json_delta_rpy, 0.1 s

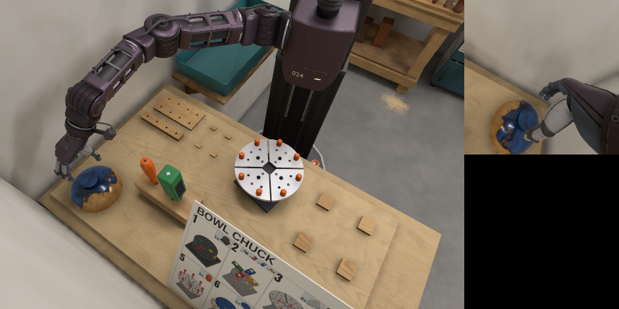R 620 -484 163, 0 1 -100, 88 -47 -1, 68, tips 12 -1 105, 20 79 105, 5 79 105, -8 34 55, -18 33 50. Base. Camera 850 -12 854, -49 -15 -86, -32 95 2

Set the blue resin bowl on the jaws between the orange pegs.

{"arm": {"position": {"x": 1.4, "y": -4.0, "z": -10.6}, "rotation": {"roll": 0.0, "pitch": 0.0, "yaw": -0.4}}}
